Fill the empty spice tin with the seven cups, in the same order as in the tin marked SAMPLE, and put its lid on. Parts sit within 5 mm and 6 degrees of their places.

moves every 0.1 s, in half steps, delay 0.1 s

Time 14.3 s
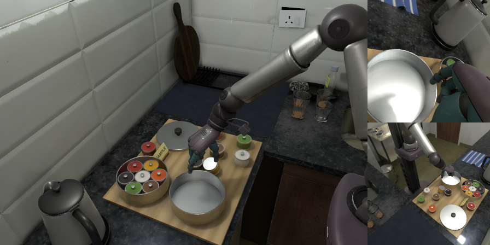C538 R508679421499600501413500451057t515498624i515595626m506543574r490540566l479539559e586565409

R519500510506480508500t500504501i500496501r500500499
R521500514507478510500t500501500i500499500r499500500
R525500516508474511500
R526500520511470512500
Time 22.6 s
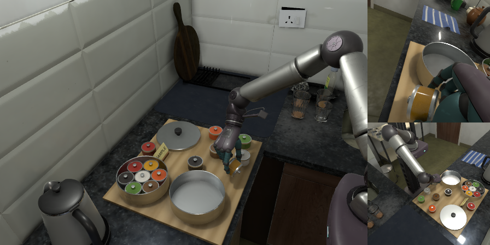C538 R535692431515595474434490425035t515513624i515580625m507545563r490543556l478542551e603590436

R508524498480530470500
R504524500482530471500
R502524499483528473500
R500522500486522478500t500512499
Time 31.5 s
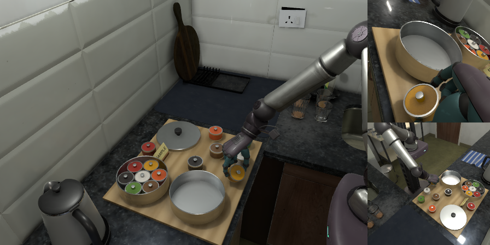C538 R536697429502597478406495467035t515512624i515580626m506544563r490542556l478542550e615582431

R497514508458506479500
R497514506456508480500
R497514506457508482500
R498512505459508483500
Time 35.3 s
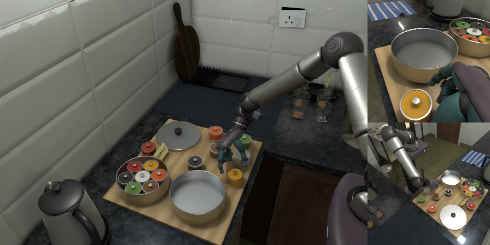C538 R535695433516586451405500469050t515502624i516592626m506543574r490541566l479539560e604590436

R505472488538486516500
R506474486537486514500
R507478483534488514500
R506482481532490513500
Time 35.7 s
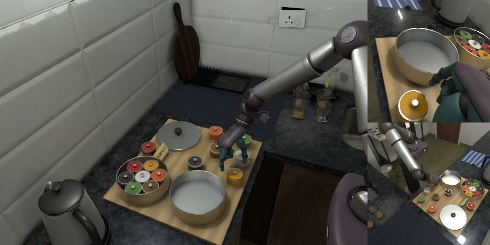C538 R535691432510595472408498461050t515502624i516592626m506543574r490541566l479539560e608581431

R508486480529490512500
R509488482526492511500
R509492482523492508500
R508492485520494508500
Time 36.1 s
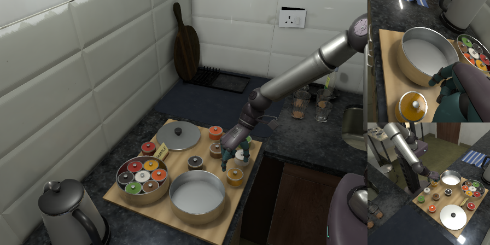C538 R536688430504599489411499455050t515502624i516592626m506543574r490541566l479539560e612575426

R506494486515494508500
R504496491512496505500
hold
hold
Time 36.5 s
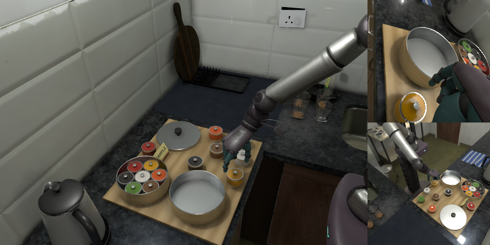C538 R537687429500600499412500452050t515502624i516592626m506543574r490541566l479539560e615572423

hold
Ri499500500
Rt500499500i500501500m500500502
Rt500495500i502505500m499502516
Rt500490500i506509500m498516537
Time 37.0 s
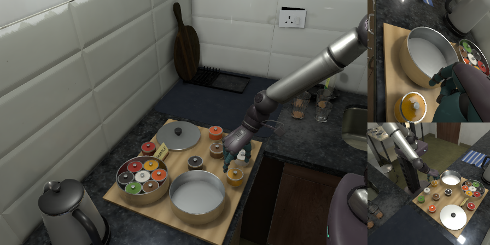C538 R537687428500600500412500452051t515502624i515592626m506543575r490541566l479539560e615572423

Rt500488499i506512499m499547547
Rt500491498i506509498m501559533
Rm502542514
Rm501523501
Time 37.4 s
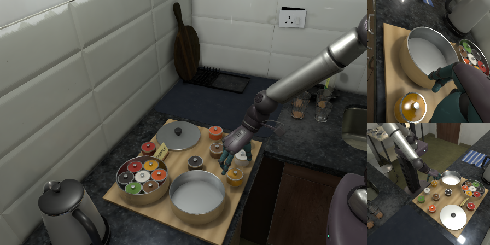C538 R537688428500600500412500452093t515489623i522603625m505593625r490541566l479539560e615572423

Ri501503499
hold
Rt500518502i500490500m500489500
hold
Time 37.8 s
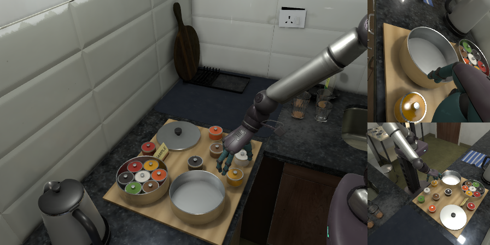C538 R537688428500600500412500452096t515489623i524604625m506606625r490541566l479539560e615572423

Rt500516501i500489500m500488500
Rt500511500i500490500m500488500
Rt500513500i500489500m500488500
Rt500515500i500489500m500488500
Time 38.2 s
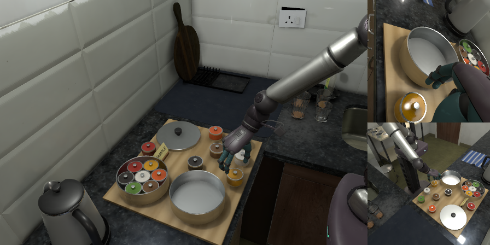C538 R537688428500600500412500452064t515509625i523588626m506588626r490541566l479539560e615572423

Ri500490500m500488500
Rt500509500i500489500m500488500
Rt500509500i500488500m500488500
Rt500501500i500494500m500495500
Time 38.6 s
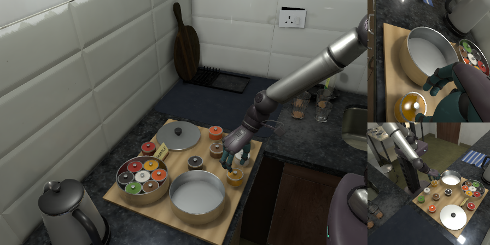C538 R537688428500600500412500452035t515523625i523574626m506573626r490541566l479539560e615572423

Rt500504499i500497499m500497499r500500499l500500499
Rt500503500i500495500m500495500r500500501l501500500
Rt500504499i500497499m500497499r499500500l500500499
Rt500507498i500496499m500497499r500500498l500501498
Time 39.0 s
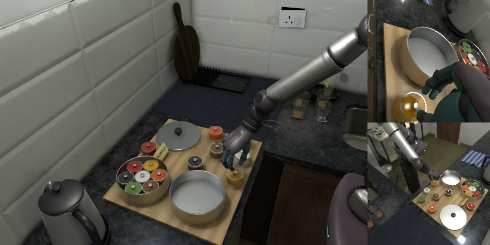C538 R537688428500600500412500452023t515528624i523567625m506566625r490540566l479539559e615572423

Rt500501500i500499500m500499500r500499500l500501500
Rt500504499i500498500m500498500r500500499l501500500
Rt501506499i500496500m500496499r500500497l500500498
Rt500499500i501500500m501500500r500500501l500499501
Rt499495502i500501501r500500502
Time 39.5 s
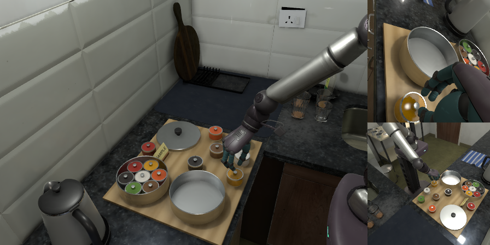C538 R537688428500600500412500452014t516534623i523563625m506563625r490540564l479539558e615572423

Rt499494502m500502501r500500502l500500502
Rr500500501
R501500497
hold
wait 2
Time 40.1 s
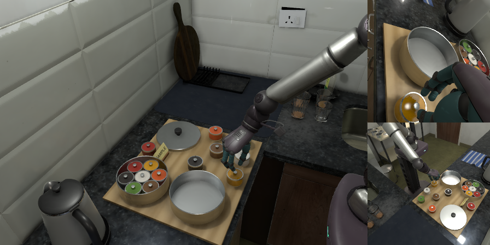C538 R537688428500600500412500452020t515529625i523564626m506565625r490540566l479539560e615572423

R502500499
hold
hold
hold
R501500497
hold
R501500497498500501500
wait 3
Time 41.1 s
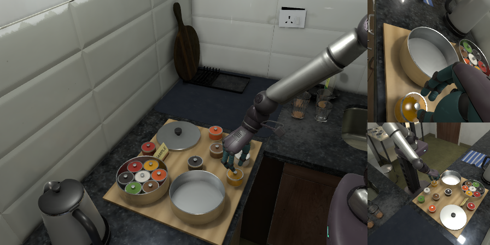C538 R536688428500600500412500452020t515529625i523564626m506565625r490540566l479539560e615572423

R502500499
hold
hold
hold
R501500497
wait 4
R502514499
R501530497
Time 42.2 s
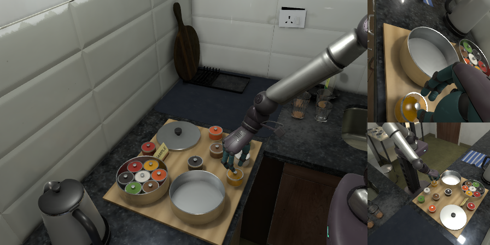C538 R536688428500600500412500452020t515529625i523564626m506565625r490540566l479539560e615573424

R501542497
R501540497
R502528499
hold
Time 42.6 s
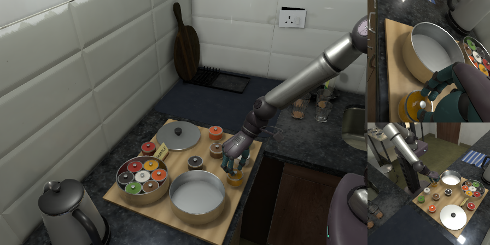C538 R536694428500600499412500452020t515529625i523564626m506565625r490540566l479539560e615577427

hold
R501504497
hold
Ri500500499
Rt500506499i500494499m500495500
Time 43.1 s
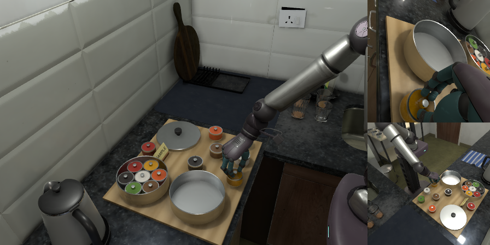C538 R536695428500600500412500452020t515529625i523564626m506565625r490540566l479539560e614578428

Rt500506500
Ri500496500m500495500
Rt500506500i500496500m500495500
Rt500507499i500501500m500495500
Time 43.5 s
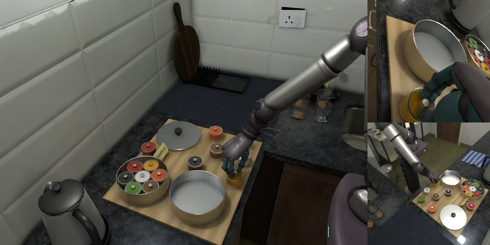C538 R537695428500600500412500452013t515531625i524560625m506560625r490540566l479539560e614577428

Rt500508499m501500500
Rt500507499m500501499
Rt500502499i500499500m500498499
Rt500504498i500497499m499494498r500501499l500500499
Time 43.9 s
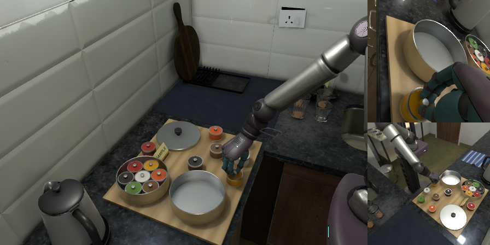C538 R536695428500600500412500452008t515537625i524561625m506560625r490540566l479539560e614577428

Rt501508497i499494498m500491497r500500497l501500497
Rt501511496
Rr500500497
R504494498r500500497l501500498
R504478498m499494498r500500497l500500498
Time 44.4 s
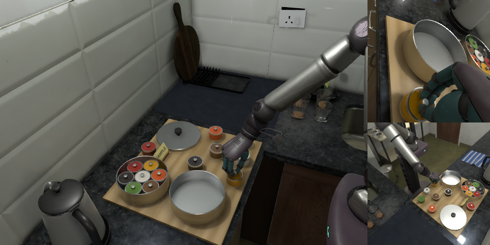C538 R536696428500600500412500452006t515537624i523559625m507557625r490540563l479539557e614578428

R501452497m499493497r500500497l500500498
R496422497t500510497r500500497l500500498
R480406492
R454406486r500501498l500501498
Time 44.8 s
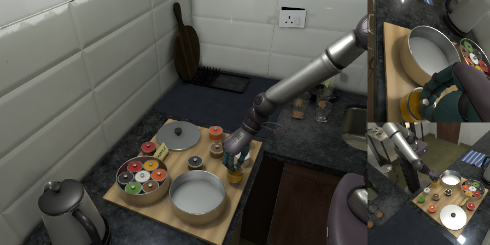C538 R536687428500600500412500452005t516537624i523559625m506557625r491540559l479539554e615574424

R426426480
R402454473
R390480472r499501499l500501499
R392496471
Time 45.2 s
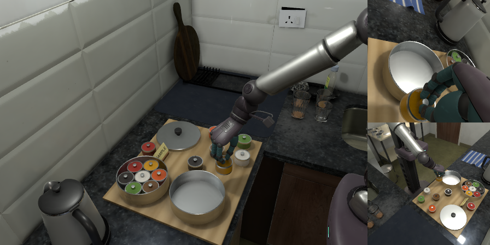C538 R524676425500600500412500452005t515537624i523559625m506557625r491541558l479540552e610567418

R408508476
R436518482r500501499l500501499
R465520489
R486514494
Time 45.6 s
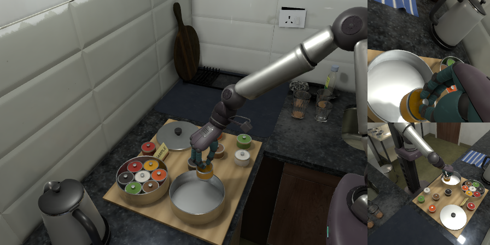C538 R509678421500600499412500452005t515537624i523559625m506557625r490542557l478542551e598570419

hold
hold
hold
R503502501
R505510504
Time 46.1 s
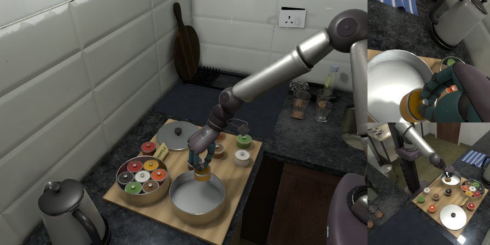C538 R508679421500600500412500452005t515537624i523559625m506557625r490542556l478542551e596571420

R505528504
R504544503
R502560499
R500564500
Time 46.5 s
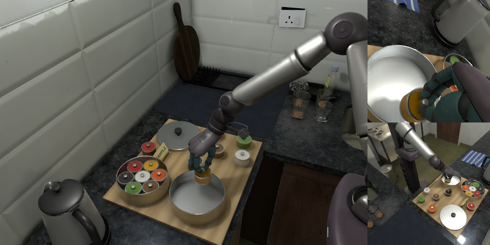C538 R508684421500600500412500452005t515537624i523559625m506557625r490542556l478542551e595574422

R503558501
R504546503
R503526501t499510497r500501499
hold
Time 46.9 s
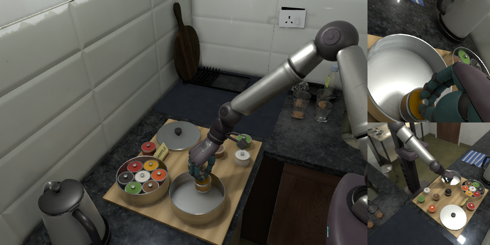C538 R508694422500600499412500452005t515537624i523559625m506557625r490542556l478542551e593580427

hold
R502500499
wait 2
Rt499505499i500498500m500497499
R502498499t500499500i500499500m500499500
R502496499t500498500i500502500m500502500
R502492499t500496500i500504500m500504500
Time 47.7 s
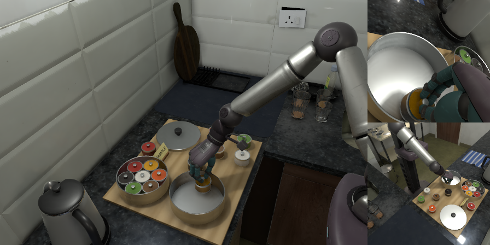C538 R508694422500600500412500452006t515537624i524559625m506557626r490543555l478542551e593581428

R502476499500504500500t500494500i500507500m500507500r500499502l500499501
R496456502500510500500t500494500m500506500r500498506l501497503
R475446522502520499500t500496500i500501500r500499504l500499504
R449448545502528499500r500497504l500499503
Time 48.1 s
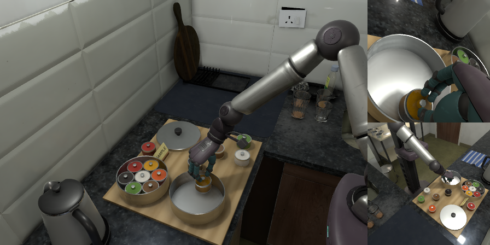C538 R508691422500600500411500454018t515531624i524565625m506563626r490542558l478541552e594579427

R421464569500532500500r500499505l500501504
R403482583500534500500l501499505
R396494591501536502500e417530492
R396498593501536502500r500500502
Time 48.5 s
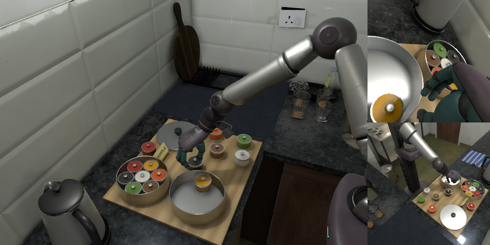C538 R497685431500600500405500469020t515529624i524564625m506565625r490540564l478540557e587577423

R396500593501536502500r500500501
R396500593501536502500
R394502594503536501500
R396502593503536501500
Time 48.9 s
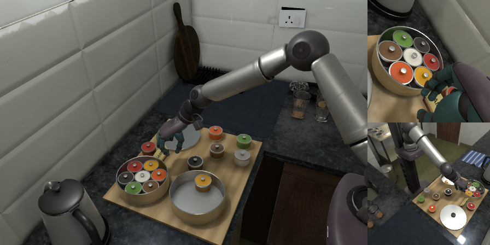C538 R479685447500600499401500490020t515529624i524564625m506565625r490540566l479539559e572584421

R398508590503536501500
R406516583502534499500
R431530559500528500500
R460538535501520502500
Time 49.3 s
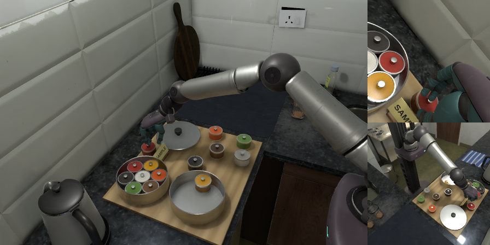C538 R463686461500600500400500508020t515529624i524564625m506565625r490540566l479539559e557598419

R485532515501512502500
hold
hold
hold
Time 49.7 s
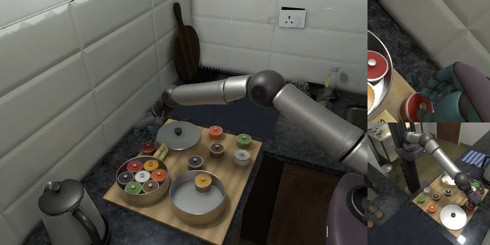C538 R456691467500600500402500519020t515529624i524564625m506565625r490540566l479539559e551607418

hold
hold
R502506504
R504514507
R504524507
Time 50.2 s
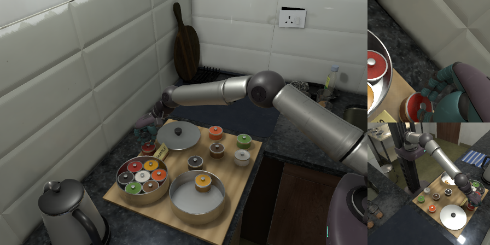C538 R456692467500600500402500519020t515529624i524564625m506565625r490540566l479539559e551607418

R503524505
R501516502
R502508499
hold
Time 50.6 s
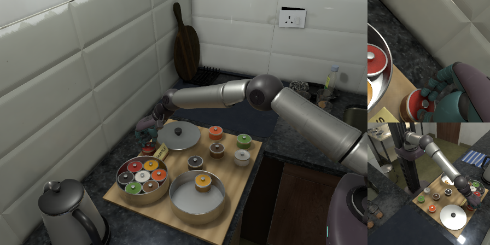C538 R456695468500600500402500519020t515529624i524564625m506565625r490540566l479539559e551610419

hold
Rt500505500i500496500m500495500
hold
Ri500496500m500495500
Rt500506500i500496501m500495500
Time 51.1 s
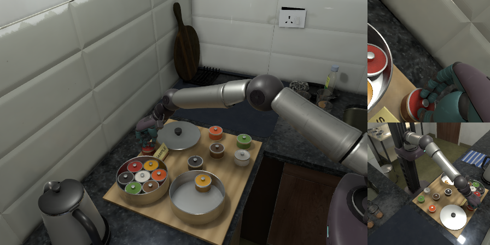C538 R456695468500600500402500519014t515532625i524561625m506560625r490540566l479539559e551610419

Ri500496501m500495500
Rt500505500i500495500m500497500
Ri500498499m500500499
Rt500506498i499496498m500497498
Rt501510496i499495498m500494497r500501498l500500498
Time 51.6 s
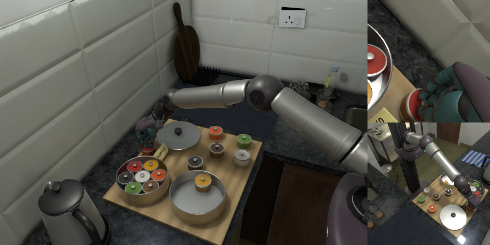C538 R456695468500600500402500519007t515535625i524557626m506558626r490540566l479539559e550610419

Rt501512496i499493498m500492497r500500497
R504492498500498500500l501500497
R504472498500492500500m499494497r500500497
R504438498500484500500t501512496r500500497l501501498
R504400498500476500500r500500497l500500498
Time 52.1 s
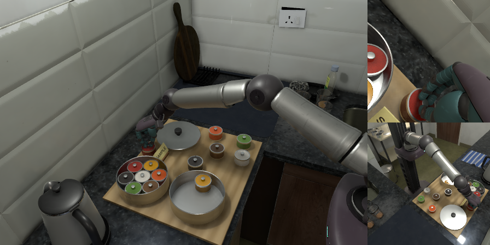C538 R456695468500600500402500518005t515536624i524556626m507557625r490540563l479539557e551610419

R518392479500470500500
R542408446500466500500r500500497l500500498
R565442414500464500500
R581468392500464500500i498494498l500501498
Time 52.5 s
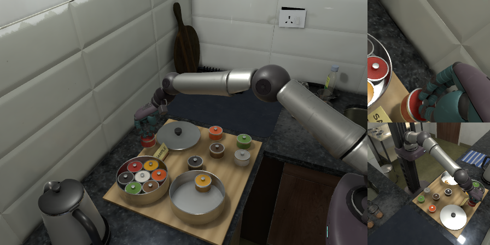C538 R458679465500600500400500503005t515537624i524556626m506556625r491540559l479539554e555601419

R586488385500464500500r499501498l500501498
R588496384500464500500
R588500384500464500500
R588500384499464498500m500495498r500502499l500501499
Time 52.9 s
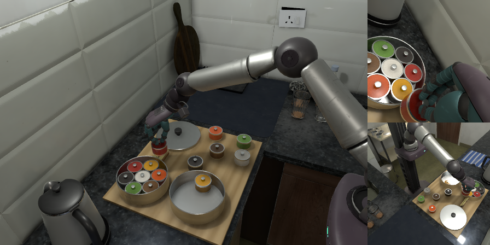C538 R472676448500600501402500482005t515537624i524556626m506556625r490541557l478541552e568584418

R588500384499464498500
R584502388497466499500
R574510404497470499500
R554520431497476499500
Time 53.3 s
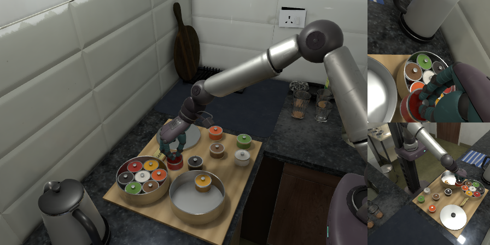C538 R486676429500600501407500462005t515537624i524556626m506557625r490542556l478542551e579574417

R532522458500484500500
R516514478
hold
hold
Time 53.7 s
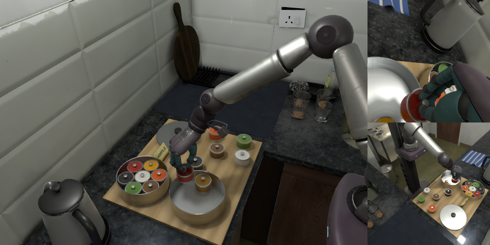C538 R493679419500600501412500452005t515537624i524556626m506557625r490542556l478542551e583573418

hold
hold
R500502500496500500500
R499510498
R499528498496500500500
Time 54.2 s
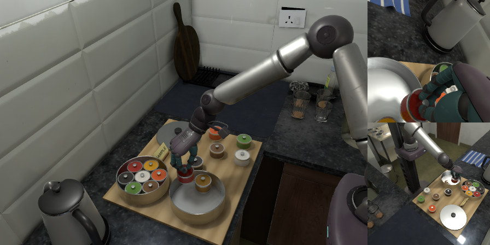C538 R493679419500600500412500452005t515537624i524556626m506557625r490542556l478542551e584573418

R501546497
R502560499
R503564501e482540525
R504558503e483536523
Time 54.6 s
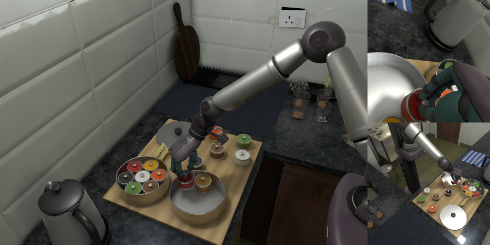C538 R493687419500600498412499452005t515537624i524556626m506557625r490542556l478542551e582578421

R504544503e487530518
R504526503e493518513
Re497510506
hold
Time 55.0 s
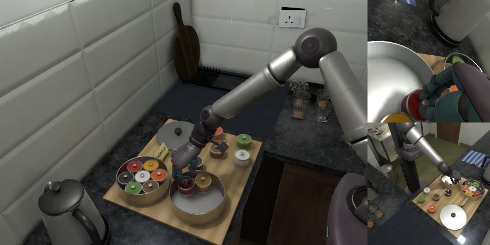C538 R493694419500600498412499452005t515537624i524556626m506557625r490542556l478542551e580583425

hold
Rt501508497i499495498m500496498r500501500
R502498499t500503499i500498499m500499499r500501500
R502496499t500499500i500501500m500501500r500499500
R502492499t500497500i500504500m500503500r500499500
R502478499t500495500i500505500m500505500
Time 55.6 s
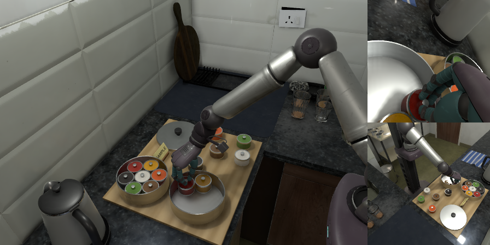C538 R493694420500600498412499452007t515536624i524557626m506558625r490543556l478542551e580583425

R504462503t500493500i499508500m500507500r500499504l500499504
R510450524t500495500i500505500m500505500l500499503
R518448552t500498500r500499507l501498506
R529462584502500499500l500499503
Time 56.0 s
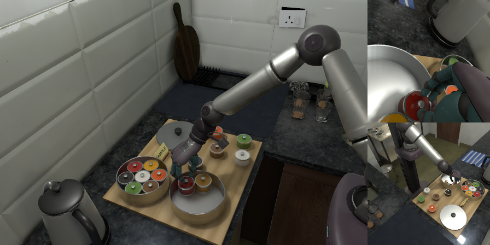C538 R494690420500600498412499452020t515529624i524564626m506564625r490541559l478541554e581580423

R537482605r500499504l500500503
R540506610r500500502l500500502
R536522603503500501500r500500502l501499502
R527532572l501499502
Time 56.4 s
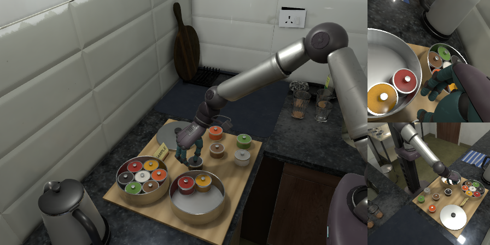C538 R499685436500600499412500452020t515529624i524565626m506565625r490540564l478540558e586581426

R515536542
R508528516
hold
hold
